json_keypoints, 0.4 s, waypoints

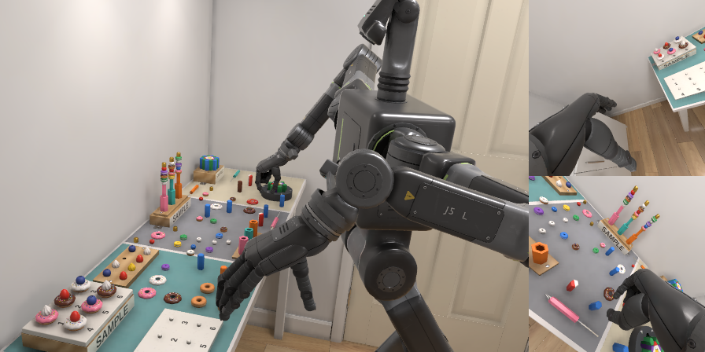R 179 -541 898, -5 -6 -100, 98 -18 -4, 10, tips 15 29 125, 16 65 125, 6 43 74, -10 40 66, -21 39 59. L 276 439 1113, 0 0 -100, -100 0 0, 96, tips 15 12 123, 21 -106 124, 4 -106 125, -13 -107 122, -28 -104 102. Base. Camera 354 1010 1503, -10 -94 -33, -99 8 7
{"right": {"points": [184.9, -534.3, 1017.6, 163.9, -538.8, 898.6, 193.7, -544.1, 897.4], "thumb": [15.4, 29.0, 124.5], "index": [15.6, 65.4, 125.5], "middle": [6.4, 43.3, 73.9], "ring": [-9.8, 40.4, 66.0], "little": [-21.5, 38.8, 59.4]}, "left": {"points": [275.7, 438.7, 1232.8, 217.7, 438.8, 1112.8, 333.7, 438.9, 1112.8], "thumb": [15.0, 12.0, 123.1], "index": [21.1, -105.7, 124.2], "middle": [4.0, -106.2, 125.3], "ring": [-12.6, -106.9, 121.5], "little": [-28.1, -104.4, 102.2]}, "base": [0.0, 0.0, 0.000]}

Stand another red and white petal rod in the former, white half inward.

{"right": {"points": [196.4, -465.4, 1001.4, 181.1, -466.8, 881.4, 211.6, -463.5, 881.4], "thumb": [15.5, 28.8, 124.6], "index": [15.5, 65.8, 125.5], "middle": [6.1, 43.4, 73.6], "ring": [-9.9, 40.4, 65.3], "little": [-21.2, 38.8, 59.5]}, "left": {"points": [275.9, 438.9, 1232.7, 217.8, 438.9, 1112.8, 333.8, 439.0, 1112.7]}}
